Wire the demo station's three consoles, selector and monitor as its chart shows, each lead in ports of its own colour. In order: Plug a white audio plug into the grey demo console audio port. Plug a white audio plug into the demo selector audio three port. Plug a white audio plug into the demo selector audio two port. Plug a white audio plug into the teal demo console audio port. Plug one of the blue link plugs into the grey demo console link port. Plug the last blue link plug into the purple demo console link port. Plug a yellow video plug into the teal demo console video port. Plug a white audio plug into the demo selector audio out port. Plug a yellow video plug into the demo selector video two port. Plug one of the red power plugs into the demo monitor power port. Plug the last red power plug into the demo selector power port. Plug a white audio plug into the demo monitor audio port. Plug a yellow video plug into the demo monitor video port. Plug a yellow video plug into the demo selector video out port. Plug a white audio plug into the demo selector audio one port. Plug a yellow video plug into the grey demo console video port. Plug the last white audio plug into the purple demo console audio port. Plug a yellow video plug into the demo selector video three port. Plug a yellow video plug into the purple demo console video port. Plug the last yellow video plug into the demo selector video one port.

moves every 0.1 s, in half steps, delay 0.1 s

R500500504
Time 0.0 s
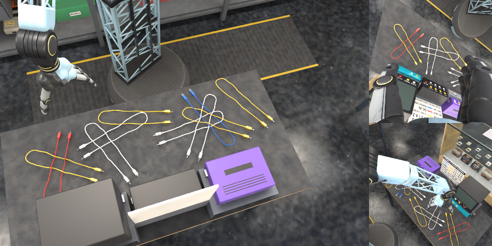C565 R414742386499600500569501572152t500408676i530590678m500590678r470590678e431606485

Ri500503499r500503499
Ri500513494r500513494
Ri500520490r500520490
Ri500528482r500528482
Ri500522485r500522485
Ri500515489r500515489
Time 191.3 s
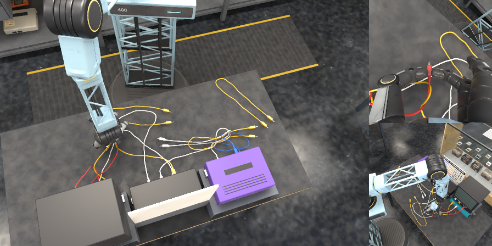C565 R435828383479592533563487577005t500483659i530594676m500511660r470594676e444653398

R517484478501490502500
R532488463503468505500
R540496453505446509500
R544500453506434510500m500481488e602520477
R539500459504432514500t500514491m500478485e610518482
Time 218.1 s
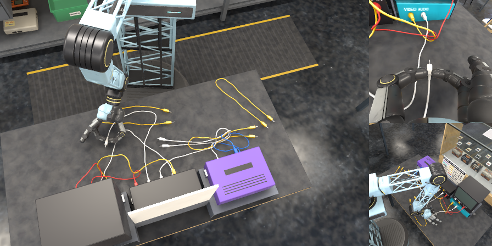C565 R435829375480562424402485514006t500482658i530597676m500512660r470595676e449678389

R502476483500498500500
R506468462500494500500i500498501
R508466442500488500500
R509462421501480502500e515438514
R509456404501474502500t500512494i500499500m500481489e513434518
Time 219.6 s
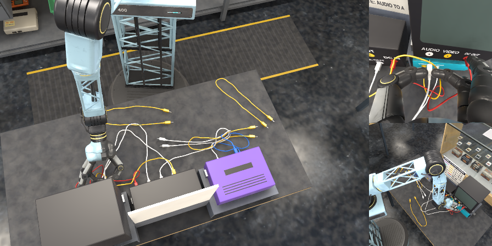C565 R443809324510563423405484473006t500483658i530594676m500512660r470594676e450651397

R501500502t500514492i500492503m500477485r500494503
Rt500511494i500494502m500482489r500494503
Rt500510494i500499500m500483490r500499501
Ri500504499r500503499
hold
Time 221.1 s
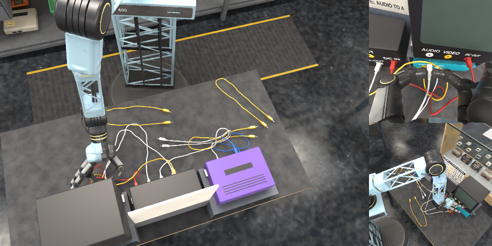C565 R443809324510563423405484474006t500482658i530625656m500512660r470626656e450652397

hold
R503500494497500499500
R505500485
R505500485497500499500
R504502491
R502504496
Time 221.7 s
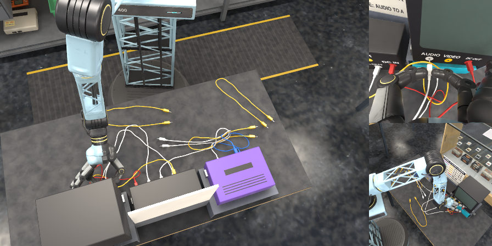C565 R444809321511562422405484474006t500482658i530626655m500512660r470626656e451653397

R502504496
R502502492
R504500491
R504498491
R503500489
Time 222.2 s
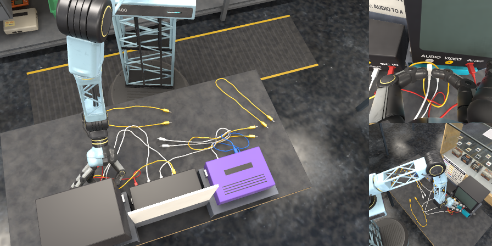C565 R444810319511562422405484474006t500482658i530626655m500512660r470626655e451654396

R504500491
hold
hold
hold
hold
R502498496504500502500
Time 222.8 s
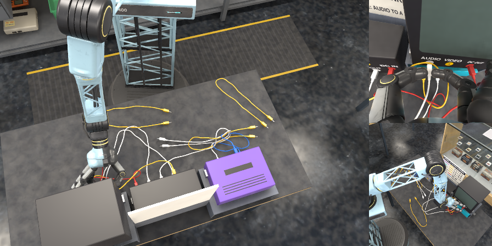C565 R445810318511562422405484474006t500482658i530626655m500512660r470626655e451654396

R501496495508500502500e513494499
R502496496
hold
hold
hold
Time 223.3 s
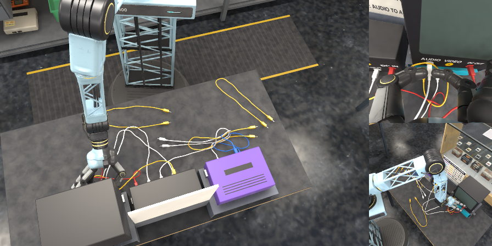C565 R445809318510565425405484473006t500482657i530626655m500512660r470626655e453652397

Rt500505497m500491495
R501500497502500499500t500499500m500499500
Rm500500501
R500502500498500501500m500501500
R496508514496500500500t500499500
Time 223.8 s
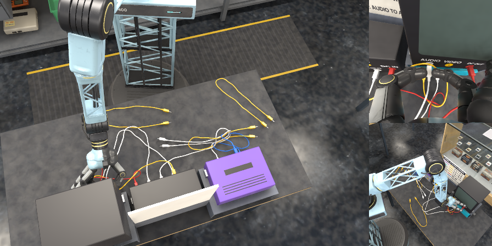C565 R445809317510565425405484473008t500481658i530626655m500512660r470626655e452651397

R492510526492500498500m500502500
R488510530488502495500t500497500m500502500
R490510527486502496500
R497506518t500499500m500503500
Rt500501500i500499501r500499501
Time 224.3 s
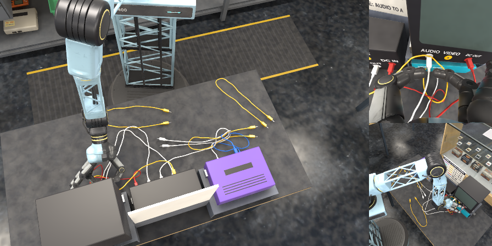C565 R443811323511559420405483475013t500478658i530626655m500515660r470626655e450656396

Rt500502500
hold
Rt500502500m500498499r500499501
R499500503499500498500t500505500m500494499
R498500501
Rt500505500m500495500
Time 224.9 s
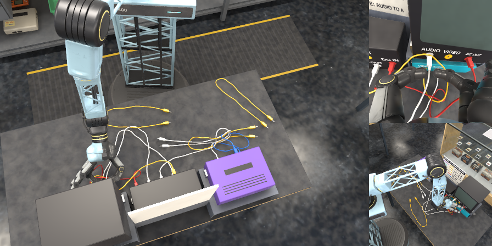C565 R443811323511558419404484475010t500481658i530625656m500515660r470625657e449656395

R502500499501500502500t500504500m500495500
R504498495504500502500t500504500m500496500
R506496487505500501500t500504500m500495500
R506498483505500501500t500501499i500499501m500498499
R507500477t500503498i500497503m500494497r500497502
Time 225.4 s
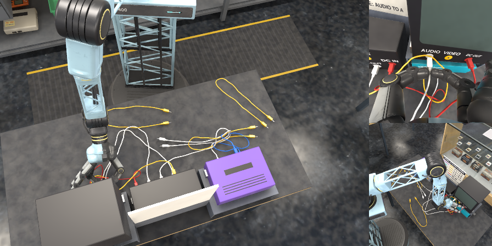C565 R443811322510560421405484475000t500486658i530625656m500509660r470625657e450655396

R509502476i500495505m500493496r500495504
R507500477t500504499i500493506m500492497r500494505
R507500480i500492506r500492506
Rt500505499i500493505m500491496r500492506
R503500489i500492506m500490496r500492506e510512494
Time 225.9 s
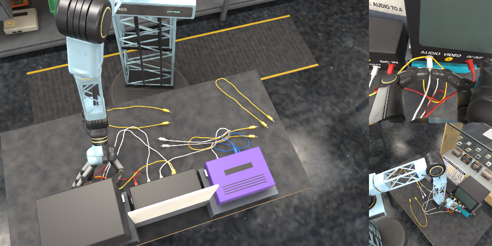C565 R443811321510561422405484475001t500486656i530617663m500510659r470620661e450655396

R501500497t500506499i500492505m500489495r500492505
R501500502t500506498i500492505r500492505
R499498503i500494504m500488494r500492505
Rt500507497i500493504m500487493r500493504
Rt500508496i500493504m500487492r500493504
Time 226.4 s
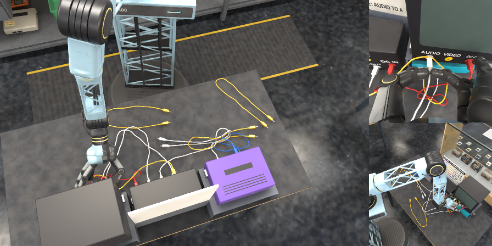C565 R443810321510561421405483475000t500486657i530607670m500509660r470610667e451654396

Rm500486492r500492505
Rt500509495i500495502m500486491
Ri500495502r500493504
Rr500492505
hold
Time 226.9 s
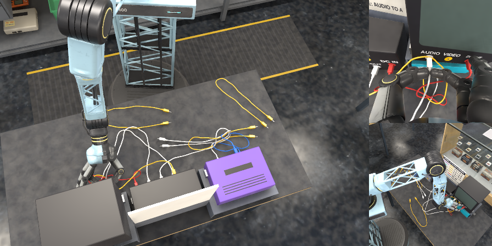C565 R443810321510561421405483475000t500486658i530598675m500509660r470605671e451654396

Ri500498501r500491504
Rr500493503
hold
Rr500494503
Ri500501500r500495503
R501502502499500498500t500502497i500510495m500495495r500505498
Rt500493500i500520489m500508499r500518489
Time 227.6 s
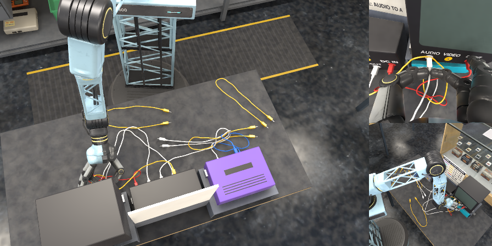C565 R443810321510561421405483475000t500486658i530595676m500509660r470600674e451654396

Rt500488502i500522486m500515500r500519487
R499500503t500487501i500519487m500517501r500518487
Rt500489502i500513490m500511501r500515487
Rt500496500r500507494
R502500496r500501499
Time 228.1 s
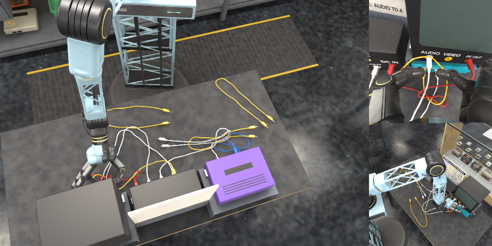C565 R443810321510561421404484475026t500474658i530622659m500524660r470624658e451654396

R504498491r500502498
R506498490r500502498
R504498491497500499500
R504498491
R504500491
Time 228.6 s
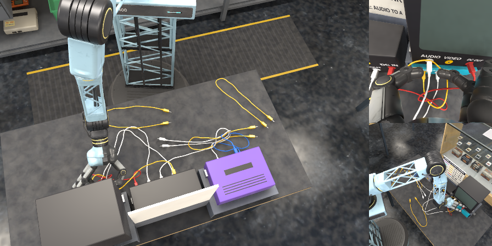C565 R444810319510560421404484475029t500473658i530624658m500525660r470623659e451655396

hold
Rr500503497
Rr500504496
hold
Rt500503500m500498500r500502498
Rt500505500m500495500r500501499
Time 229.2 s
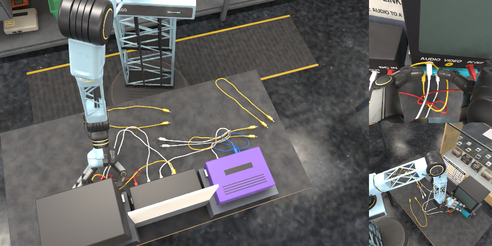C565 R445810318510560421404484476028t500473658i530624658m500525660r470624658e452655395

hold
Rt500504500m500495500
Rt500503500m500495500
Rt500503500m500495500
Rt500503499m500495500
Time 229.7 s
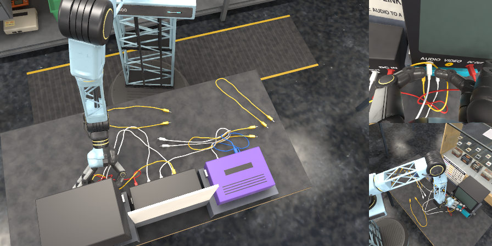C565 R445810318510560421404484476016t500478658i530624658m500518660r470624658e452655395

Rt500504499m500495500
Rt500504499m500495500
Rt500500499m500498499
Rt500509495i500498501m500485491r500499501
Rt500517489i500495504m500473481r500495504
Rt500522486i500492507m500468475r500492507
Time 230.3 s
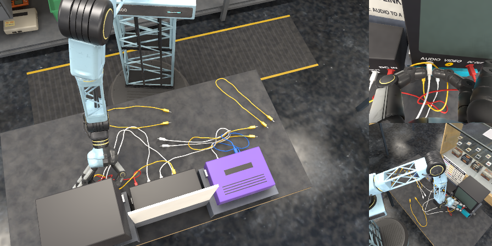C565 R445810318510560421404484476009t500481658i530623659m500513660r470623658e452655395

Rt500522486i500493505m500469476r500491507
Ri500494504m500468477r500492506
Rt500522486i500495503m500468476r500492506
Ri500492505r500492506
Rt500523485i500492505m500467475
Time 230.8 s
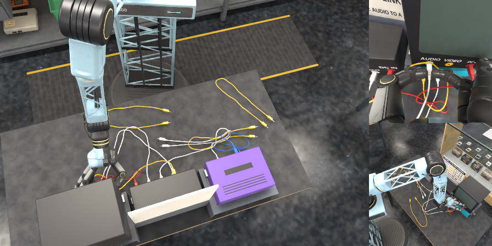C565 R445810318510560421404484476006t500482658i530611668m500511659r470617663e452655395

Ri500492505r500492506
R501500502
hold
hold
Ri500494504r500492506
hold
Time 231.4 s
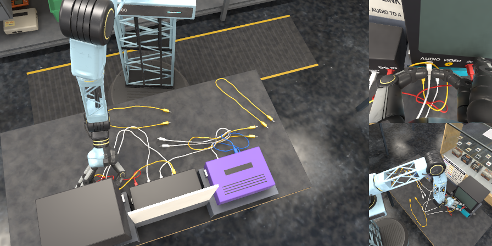C565 R445810318509560420404483477006t500482658i530607670m500511660r470615665e452655395

hold
Ri500497502
hold
Ri500498501
hold
Ri500510493r500508493
Ri500518486
Ri500519485r500509492
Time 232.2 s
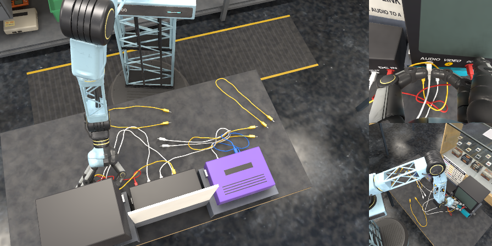C565 R445810318509560420404483477006t500482658i530608670m500511660r470616665e453655395

Ri500514487r500507494
Ri500505495
Ri500501499
hold
hold
hold
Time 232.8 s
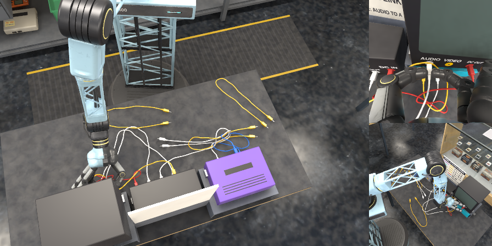C565 R445810318510560421404484475006t500482658i530623658m500511660r470626655e451655396

hold
R500500504
R499500505
R498500508
R497498511
R496498514
R496498514
R497498511
R497496511
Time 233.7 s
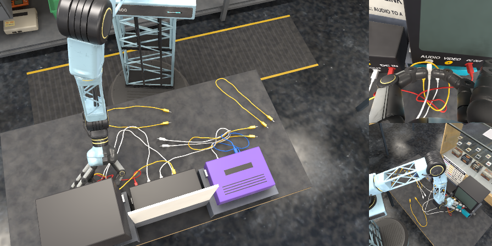C565 R444810319510560421404484475006t500482658i530623658m500511660r470626655e451654396

R497498511
R497500511
R495504515
R494504517
R493504523
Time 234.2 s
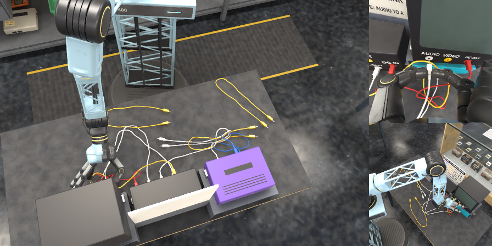C565 R443809322510560421404484475006t500482658i530623658m500511660r470626655e450654396

R492500526
R495500519
hold
hold
hold
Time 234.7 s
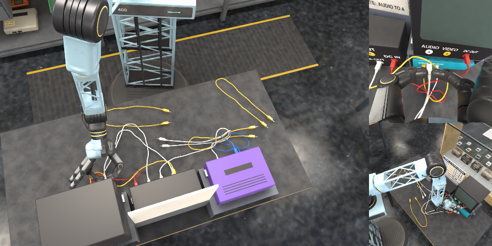C565 R442810326510560421404484475006t500482658i530623658m500511660r470626655e448654397

hold
R501500513510502501500
R502500524521502504500e523472507
R504498527528504504500e528462512
R504498527533504504500e522462515
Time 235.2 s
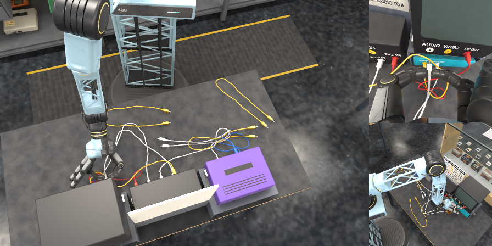C565 R442810328509565425404485475006t500482658i530623658m500511660r470626655e450650398

R503498526534504503500
R501496525533504504500
R497494527531504505500
R497492527528502504500
R498494517
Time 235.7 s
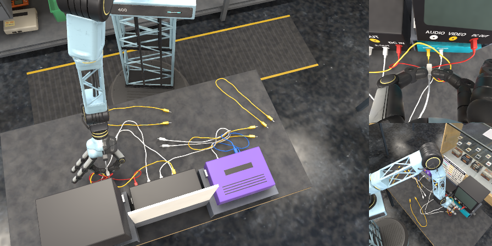C565 R443809336504584446404489475006t500482658i530623658m500511660r470626655e454639403

R500498507507500500500
hold
hold
hold
R504488495488498500500
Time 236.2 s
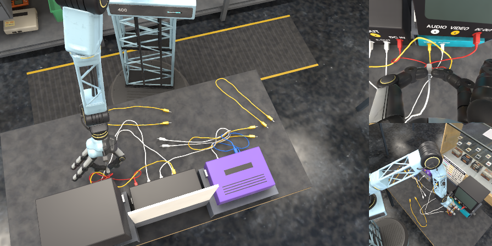C565 R442809338503588453404490475006t500482658i530623658m500511660r470626655e452637404

R508478486476494498500
R512474484470492497500
R507476484467492496500e510522485
R508478479466492497500e508528482
R513482474470494497500
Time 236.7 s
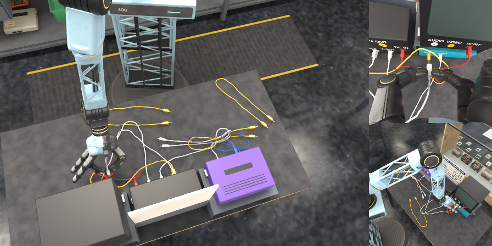C565 R444803334507577437405486472006t500482658i530623658m500511660r470626655e455637404

R514492469480496498500
R512504465
R510522473
R507536484
R503544494
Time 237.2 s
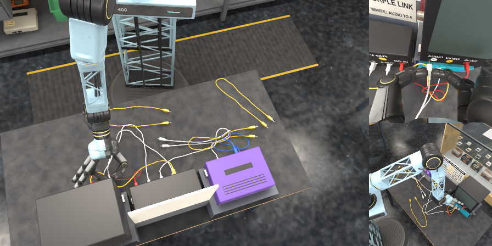C565 R448802325511567427406483471006t500482658i530623658m500511660r470626655e455643400

R501546497
R500546500e505552476
R501546502e506552478
R501540502e503548482
R499532505
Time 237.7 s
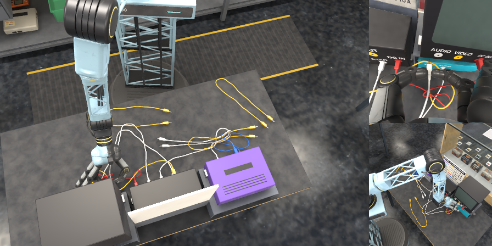C565 R448814323511567427406483471006t500482658i530623658m500511660r470626655e455654395

R495516515
R492498521497500499500
R486480520495500499500
R483472510494500497500
R483468498494498497500
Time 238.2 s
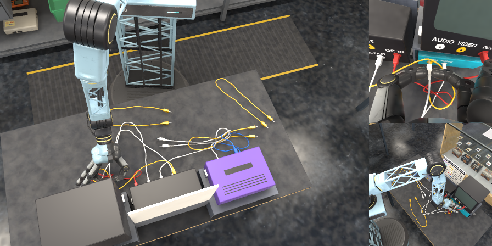C565 R446817326511566425406483472006t500482658i530623658m500511660r470626655e453657394

R483472491495498499500
R487476489495500499500
R492480491
R495488496
Re502508496
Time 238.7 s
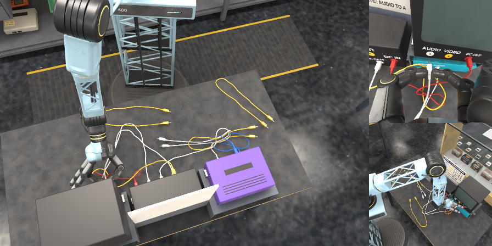C565 R443810324512562422405484472006t500482658i530623658m500511660r470626655e449653397

hold
hold
R503500494500502500500
R505500485503506501500
R508500486
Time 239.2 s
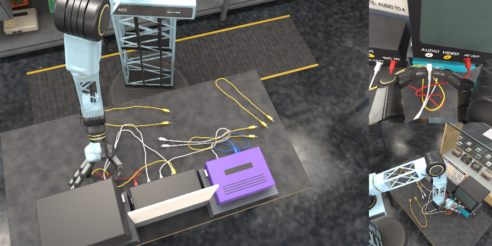C565 R443809323512562422405484472006t500482658i530623658m500511660r470626655e450653397

R507502492
R503504494
R501504495
R503502494
R505500493
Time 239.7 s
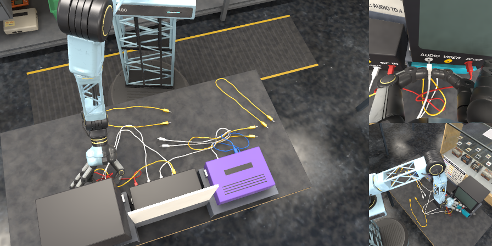C565 R444810320510563423405484474006t500482658i530623658m500511660r470626655e452653396

R503500489
R503502489
R504502491
hold
hold
